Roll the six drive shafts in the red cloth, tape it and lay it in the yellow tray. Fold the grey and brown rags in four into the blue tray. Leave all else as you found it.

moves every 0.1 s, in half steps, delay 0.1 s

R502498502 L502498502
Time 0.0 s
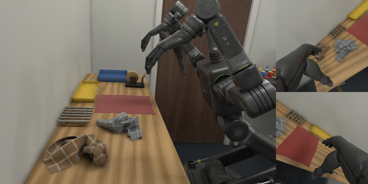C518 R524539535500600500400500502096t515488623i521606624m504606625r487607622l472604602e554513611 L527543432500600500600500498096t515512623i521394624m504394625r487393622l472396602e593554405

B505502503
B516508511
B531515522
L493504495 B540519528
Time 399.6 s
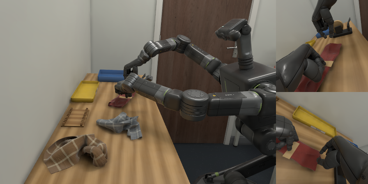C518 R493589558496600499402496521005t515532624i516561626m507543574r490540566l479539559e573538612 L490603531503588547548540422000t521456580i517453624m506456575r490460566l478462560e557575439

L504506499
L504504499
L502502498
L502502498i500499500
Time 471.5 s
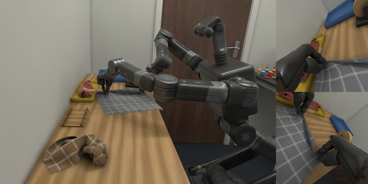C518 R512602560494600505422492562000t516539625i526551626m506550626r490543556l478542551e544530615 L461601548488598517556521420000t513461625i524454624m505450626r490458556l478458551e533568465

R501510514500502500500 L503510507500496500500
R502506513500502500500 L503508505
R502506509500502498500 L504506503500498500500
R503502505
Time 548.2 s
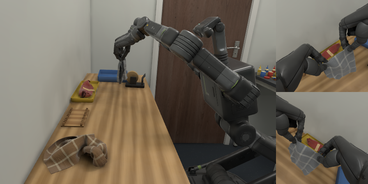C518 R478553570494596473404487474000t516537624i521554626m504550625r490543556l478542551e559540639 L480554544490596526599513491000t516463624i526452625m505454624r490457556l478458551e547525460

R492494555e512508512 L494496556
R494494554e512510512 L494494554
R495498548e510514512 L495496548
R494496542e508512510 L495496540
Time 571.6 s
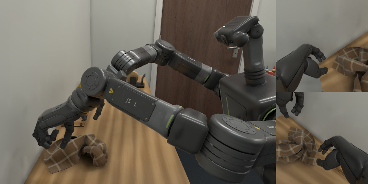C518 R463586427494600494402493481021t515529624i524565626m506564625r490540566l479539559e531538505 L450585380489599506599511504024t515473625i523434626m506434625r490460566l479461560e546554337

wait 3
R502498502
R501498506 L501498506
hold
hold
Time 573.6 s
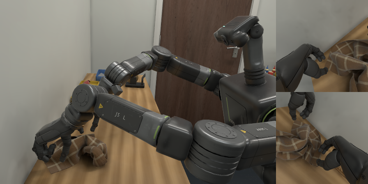C518 R461599426498600498404498472022t515528624i524565626m506566625r490540566l479539559e528545501 L447599383497600502600503496027t515474625i523432626m506432625r490460566l479461560e542560342

R502514502 L503518505e499504504
R504510503 L502514502
R504504503 L502508502
R502502502
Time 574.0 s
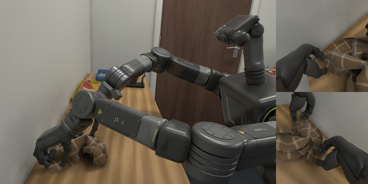C518 R461602426498600498404497473022t515528624i524565626m506566625r490540566l479539559e527546501 L447603384498600502600502496027t515474625i523432626m506432625r490460566l479461560e542561342

hold
R502498500
hold
hold
hold
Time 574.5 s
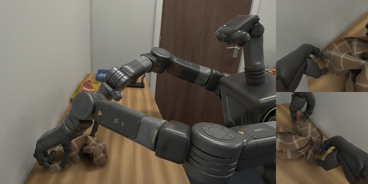C518 R461602426498600498404497473022t515528624i524565626m506566625r490540566l479539559e527546501 L447604384498600502600502496027t515474625i523432626m506432625r490460566l479461560e542562343

R502500500 L502500500
R502502502
R502506502 L502504500
R504508503 L502504500
R504510501 L504506501
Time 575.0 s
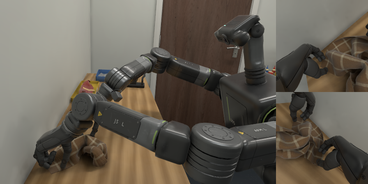C518 R460603426498600498404497473022t515528624i524565626m506566625r490540566l479539559e527546501 L447605384498600502600502496027t515474625i523432626m506432625r490460566l479461560e542562343

R502510500 L504504503
R502508500 L502506502
R502506502 L502506502t500501500
Ri500501500 L502506500
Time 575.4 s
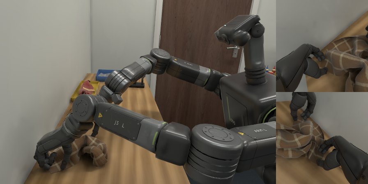C518 R461605426498600498404497473022t515528624i524565625m506566625r490540566l479539559e527547501 L447606384498600502600503496026t515473625i523432626m506432625r490460566l479461560e542562342

R500504502t500499500 Lt500502500
hold
Rm500501501
Rt500502501i500497500m500498501 Lt500498500i500503500m500503500
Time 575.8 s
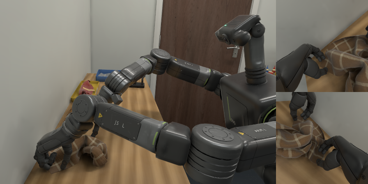C518 R461606426498600498404497473022t515528624i524566625m506565625r490540566l479539559e527548501 L447606384498600502600502496026t515474624i523432626m506432625r490460566l479461560e542563343

Rt500504501i500495500m500496501 Lt500496500i500505500m500505500
Rt500504500i500495500m500495500 Li500506500
Rt500506498i500497499m500497499 Lt500496500i500506500m500505500
Rt501517495i499492498m499492497r500500498l500501498 Lt500496500m500504500
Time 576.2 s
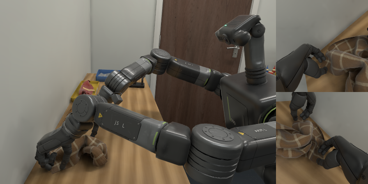C518 R461605426498600498404497473015t515531625i524561626m506561625r490540566l479539559e527548501 L447606384498600502600502496019t514471624i523437626m506437625r490460566l479461560e541563343

Rt502524491i498489496m499489495r500500497l501500497
Rl501500497 Lt501496499i500504499m500502499
Rt502514494m500493497r500500497l501500498 Lt502486496i499509497m499507497r500500497l500499498
Rt501510496i499495498m500495498r500500497l500500498 Lt503479492i498512495m499510495l501500497
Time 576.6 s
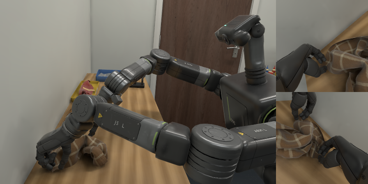C518 R461606426498600498404497473001t515541622i523556624m506557623r490540563l479539557e527548501 L447606384498600502600502496011t515467624i523442625m506440625r490460566l479461560e541563343

Rt501507498i500496499m500496499l500500498 Lt502484494i499508497m499508497r500500497l501499497
Rt501504499i500497500m500497500r500500497l500500498 Lt501494498i500503499m500503499r500500497l501499497
Rt500502500i500498500m500498500l500501498 Lt500498500i500501501m500501500r500500497
Rt500501500i500499500m500499500r500501497l500501498 Lt500501501i500500501m500500501r500500497l500500498
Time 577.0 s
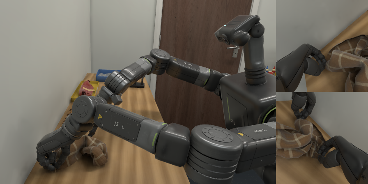C518 R461606426498600498404497473001t516540622i523556625m506557624r491540560l479539554e527548501 L447607384498600502600502496000t516456621i523448623m506446623r490460562l479460556e542563342

Rt500500501r499501499 Lt500503501r500500497l500500498
Rt500499501i500500501r499502500l500501500 Lt500503502i500499501l500500498
Rt500498500m500500501r500501502l500500502 Lt500504502m501499501r499499498l500499499
Rt500498500r500500503 Lt500504502i500498501r499498500
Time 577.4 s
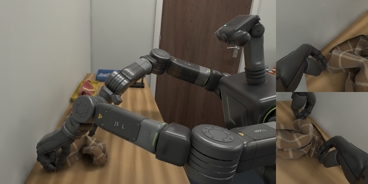C518 R460606426498600498404497473002t516540623i523557625m506557624r490541558l479541553e527548501 L447606384498600502600503496000t515459622i523448624m506446624r491460559l479460553e542563342

Rt500498501l501499503 Lr500499502l500500502
Rr500499503 Li501499501r500500503
Rl500499502 Lt500503501r500501503l501501503
Rt500501500i500499499m500499500r500500502l500500502 Lt500501500m500501500r500501503
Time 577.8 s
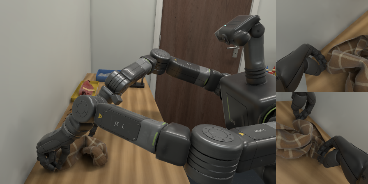C518 R460606426498600498404497473003t516539624i523556626m506556625r490541562l479540556e527548501 L447606384497600502600503496000t515461623i523448625m506445624r490459561l478460555e542563342

Rt500509497i499494498m500495498l500500501 Lt501492497i499504498m499505498r500500501
Rt502519492i498490496m499490495r500501498l500501499 Lt502482493i498508496m499510496r500499498l500500499
Rt503525489i498487495m499487494l501501498 Lt503477490i497511495m499512494r500500497l500500498
Rm499488494r500500497l501501498 Lr500500497
Rr500500497l501501498 Li498510496r500500497l500499498
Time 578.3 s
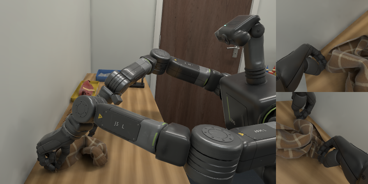C518 R461606426498600498404497473000t515540623i523555625m506555625r490541562l478540556e527548501 L447606384498600502600503496000t516457622i523450624m506447624r490459561l479460555e542563342

Rt503525489m500487494l500500498 L502500500t503480490m499511494l500499498
Rt503525488r500501497l500500498 Li498511495r500499497l500499498
Ri497487494l500500498 Lt503480490l500499498
Rm498487493r500501498l500501498
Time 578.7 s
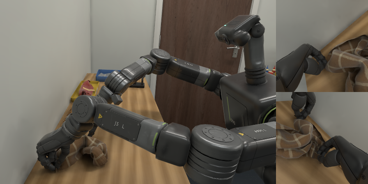C518 R460606426498600498404497473000t516540623i524555625m507555625r490541559l479541554e527548501 L447606384498600502600502496000t516456622i524450624m506448624r490459558l478459553e542563342

Rr499501498 Lr499499499l500499499
Rl500501499
Lm499506497
Lr500499499
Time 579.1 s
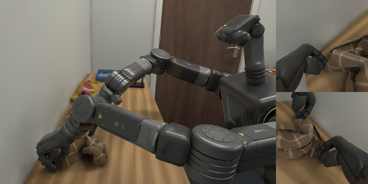C518 R460606426498600498404497473000t516540623i524555625m505555625r490543556l478542551e527548501 L447606384498600502600502496000t516454621i524450624m506452622r490458556l478458551e542563342

hold
hold
R504496501 L504496503
R504492501 L504492503
R502484502 L504484501t503482491
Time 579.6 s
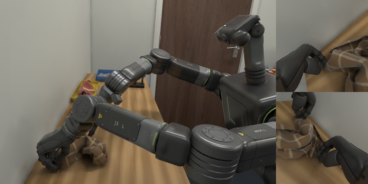C518 R461605426498600498404497473000t516541623i524555625m505555625r490543556l478542551e527548501 L447606384498600502600502496000t515454621i524450624m505453621r490457556l478458551e542563342

R502478502 L506478501
R502472502 L506476501
R504474501 L506478503
R502478500i496487495 L504482501
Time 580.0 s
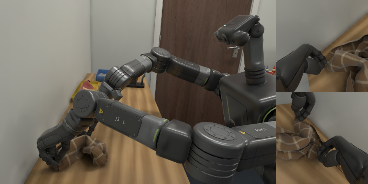C518 R461601426498600498404497473000t516541623i525555625m505555625r490543556l478542551e527546501 L448602384498600502600502496000t515453621i524450624m505454621r490457556l478458551e542561342

R502486502 L504486503
R502492502
hold
hold
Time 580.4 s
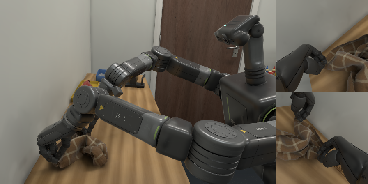C518 R461599426498600498404497473000t516541623i523555625m505554624r490543556l478542551e528545501 L448600384498600502600502496000t515453621i524450624m505454621r490457556l478458551e542560342

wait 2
R500490502 L504488501500500502500
R497478504498502502500 L506476499502500502500
R495462505495502503500 L509458498504500503500
R494450509495504503500 L509448496503500505500
R492440511495504503500 L511438496503500505500
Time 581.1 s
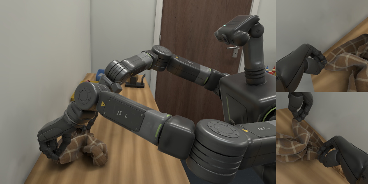C518 R460595426497600497404496473000t516541623i523555625m505554624r490543556l478542551e528543502 L449596384496600504600504496000t515453621i524450624m505454621r490457556l478458551e543559341

R492438511495506503500 L513434494503500505500e509472494
R494436509495506505500 L517432497505500505500
R498434510495508507500 L519432497505502507500
R502434511495508507500 L521432498505502507500
